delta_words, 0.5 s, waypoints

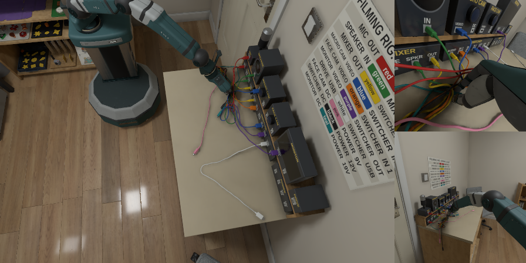R 182 969 623, 30 93 22, 59 0 -81, 0, tips 12 37 125, 16 57 126, 7 45 63. Base. Camera 996, 3 92 38, 100 -4 0

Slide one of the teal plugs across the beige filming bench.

R right 0 tipaway 0t504512496i502488496m500500500
